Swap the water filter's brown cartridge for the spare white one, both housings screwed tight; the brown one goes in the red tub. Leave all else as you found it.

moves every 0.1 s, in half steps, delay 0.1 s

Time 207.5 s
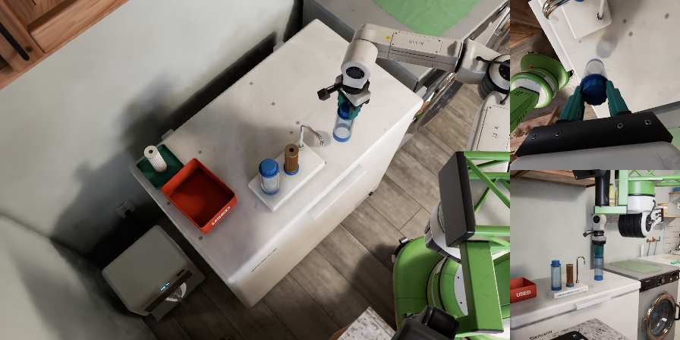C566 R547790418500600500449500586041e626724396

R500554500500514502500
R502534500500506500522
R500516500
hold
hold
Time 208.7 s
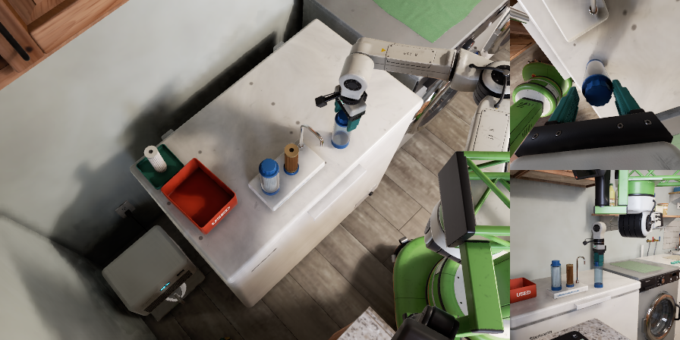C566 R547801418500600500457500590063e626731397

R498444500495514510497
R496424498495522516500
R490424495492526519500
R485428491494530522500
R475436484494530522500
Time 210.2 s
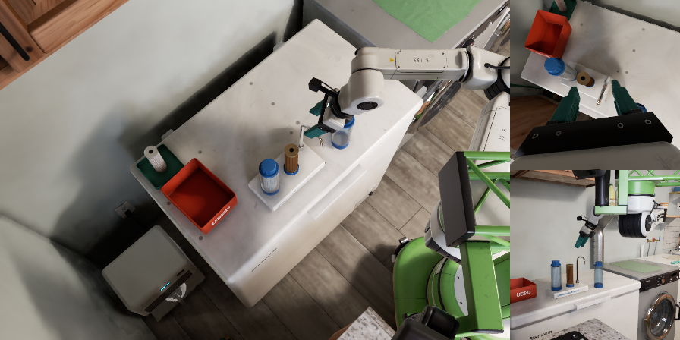C566 R518769398451586514526499596060e629722395

R454512468508532523500e454502518
R464526477510532521500
R473540484512530521500
R483552493512530519500
R492564499512532519500
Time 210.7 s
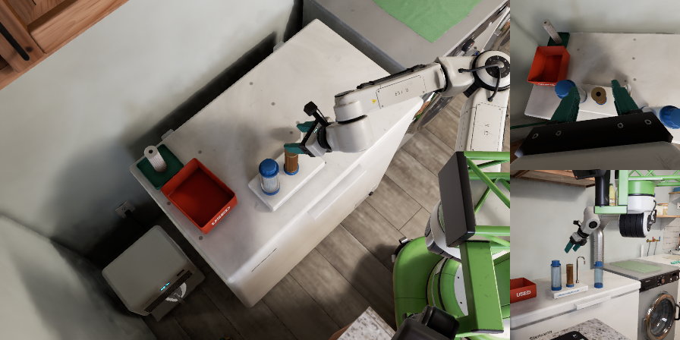C566 R506776390442572538555499584060e617724400

R498570504514530519500
R502562504513526515500
R502546504509520511500
R502526504506512504500
R502510502
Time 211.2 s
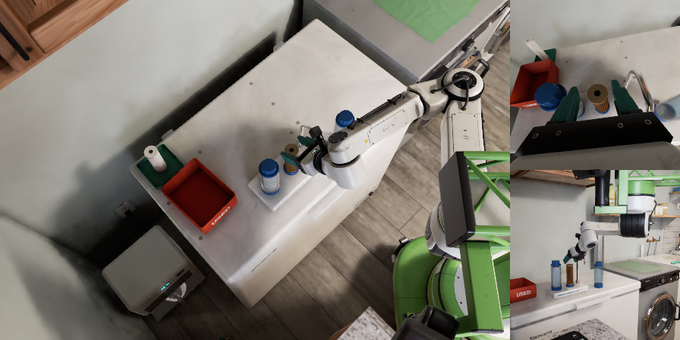C566 R506791391443559558572501570060e608744402

hold
hold
R498520504e498506500
R493540509e496518498
R493546509e496526496
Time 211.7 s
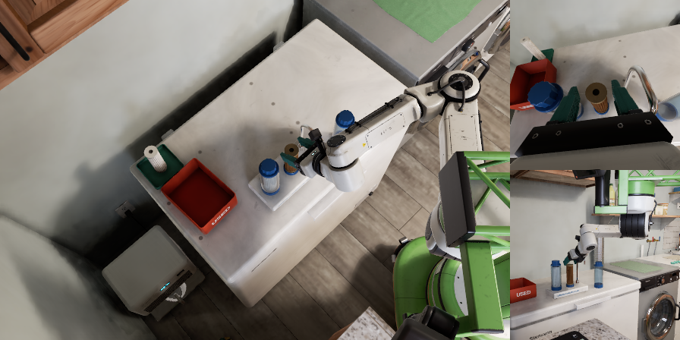C566 R505794392444559559572500569060e607746402

R493538507e498526496
R498522504e498512498
Re498504498
R500500500
R500500500500500500460
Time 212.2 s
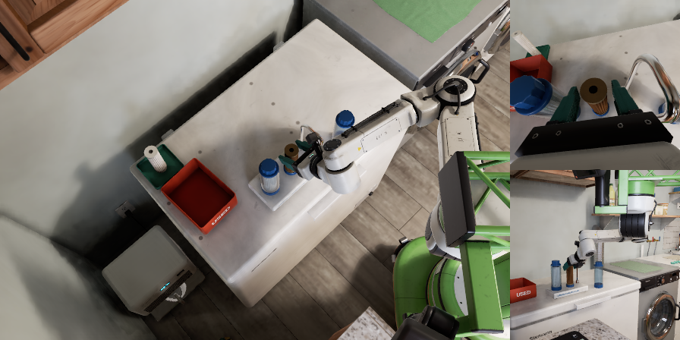C566 R504801393444559559573500569060e607750402

R500500500500500500460
R500498500500500500460
hold
hold
R500500500500500500460
R500500500500500500460
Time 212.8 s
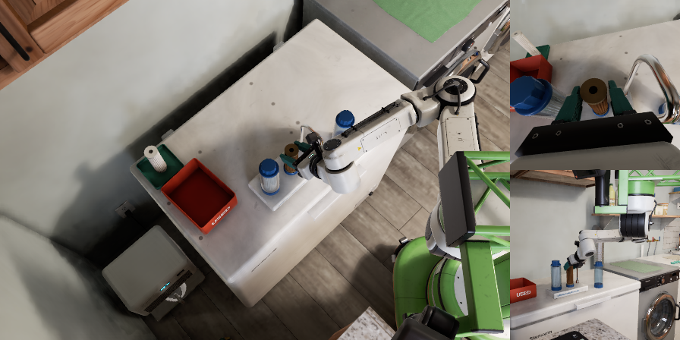C566 R504801393444559559573500569044e607750402

R500500500500500500490
R500500500500500500490
R500500500500500500490
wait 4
R500464498
R498428500500498500500
R492402501500492500500e505424508
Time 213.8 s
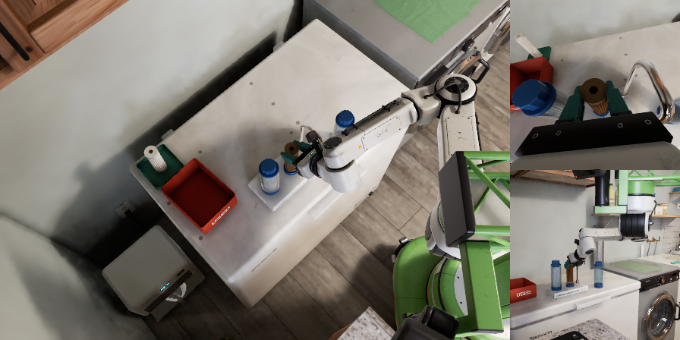C566 R504798393444559559573500569041e607749402

R479400506500486500500e506416504
R445432516500482500500e482442505
R409474529500482500500e453484508
R391502533500484502500e433502509
R389510531500484502500
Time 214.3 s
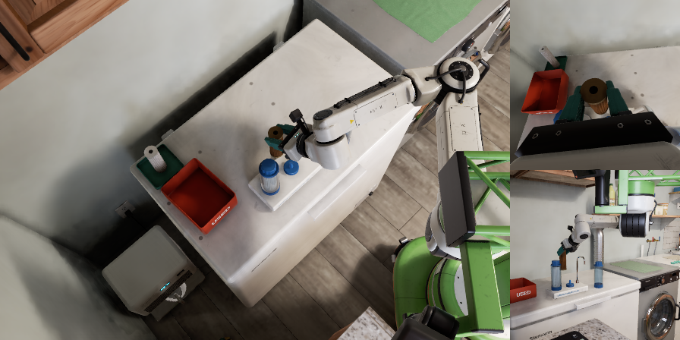C566 R490780397437559551563500578041e602734404

R386516519502484500500
R385516503502484500500
R390518477500482502500e408510495
R398518452500482502500
R409518428500482500500
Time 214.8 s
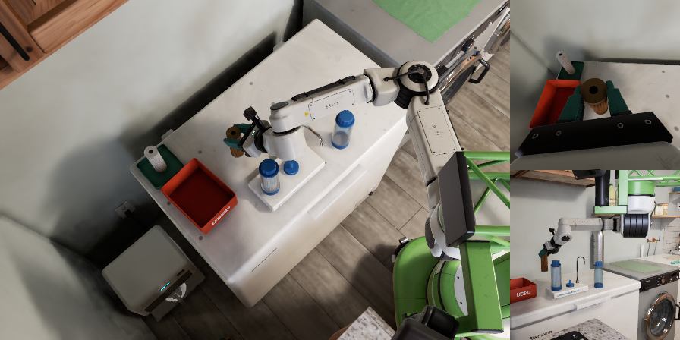C566 R460784397430559541550500586041e580737404

R421518411500484500500
R432516402500484500500
R438514403502486500500e420514473
R449512418500488500500e436508477
R461512435500490500500e451510480
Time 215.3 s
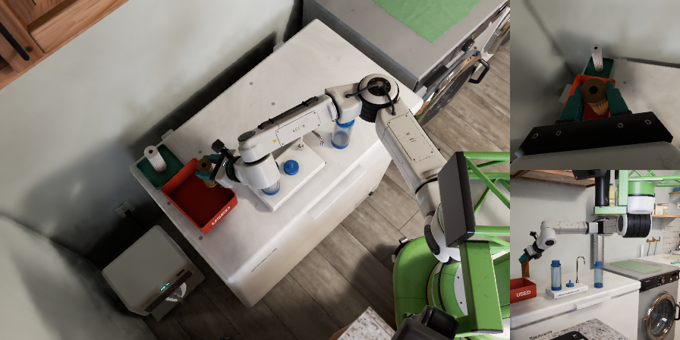C566 R441788374425559531538500593041e557741399

R481506464e473506488
Re492498497
hold
hold
hold
R500534500
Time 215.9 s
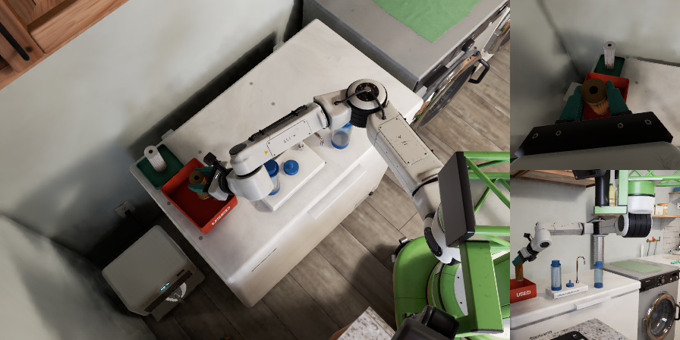C566 R437789368424559528535500594041e550742396

R498572500
R498594500500500502500
R500590500e503556490
R502568500
R502542498500500500523
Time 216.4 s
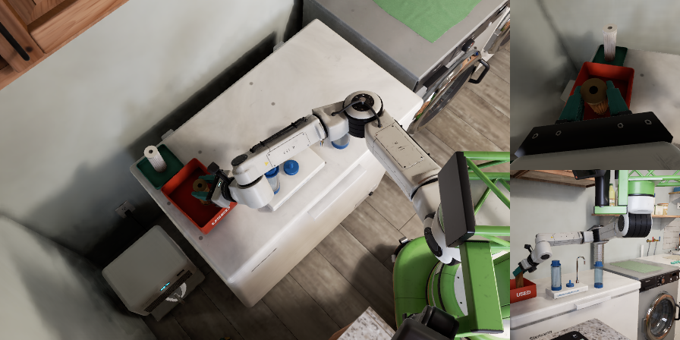C566 R437804368424559528535500594041e550753394

R502520500
hold
hold
hold
hold
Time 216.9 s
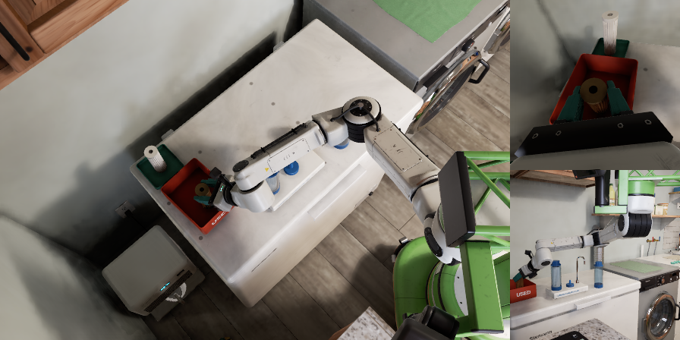C566 R437812368424559528535500594048e551757393

hold
hold
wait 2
R500468500
R500436500
R496410506500502500500e493442509
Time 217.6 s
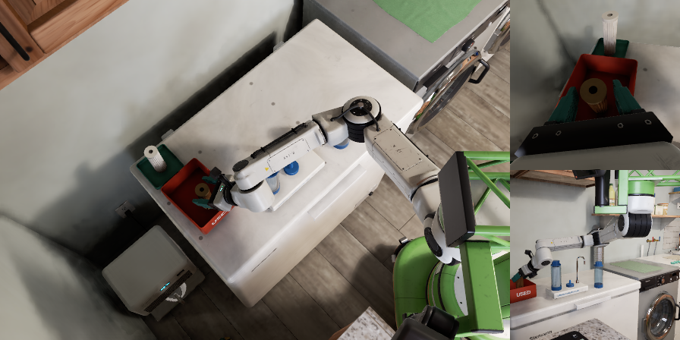C566 R437810368424559528535500594064e551756394

R487408513500504500500e489438507
R462428529500504502500e480452498
R438460549500504502500
R425494560500504500500
R423516564
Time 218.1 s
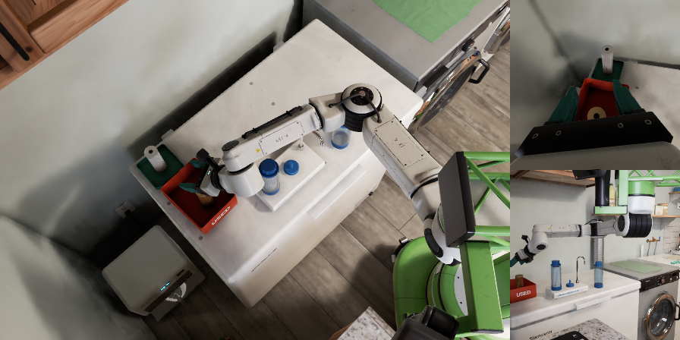C566 R429792374424558530537500593064e546744394

R423530564502502502500
R423532564502504502500
R423532562
R425532560500502502500
R438528551500502502500
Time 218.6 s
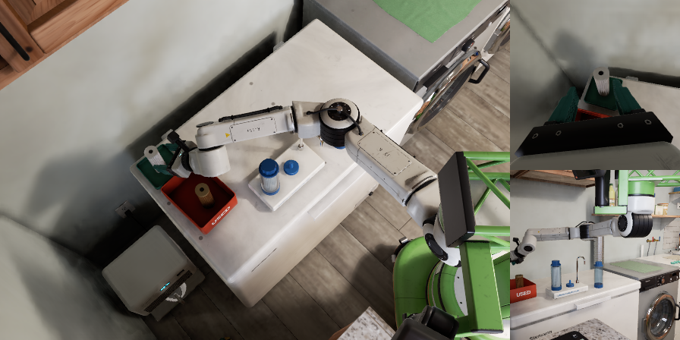C566 R408798391425558533540500592064e533747385

R455522538502502502500
R476514520
R491506507
hold
hold
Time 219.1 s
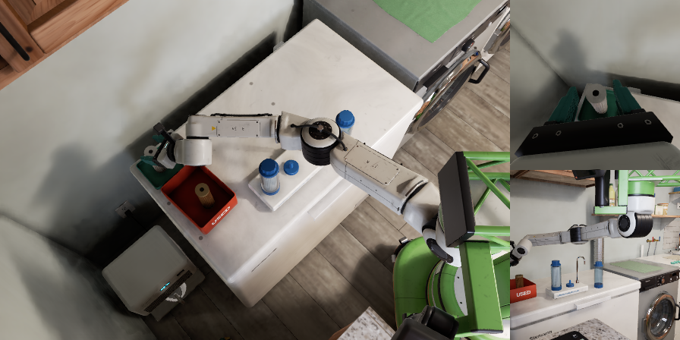C566 R398802399425557534541500591064e523751375

hold
R496522502
R490542503
R488548503
R490536503500502500500
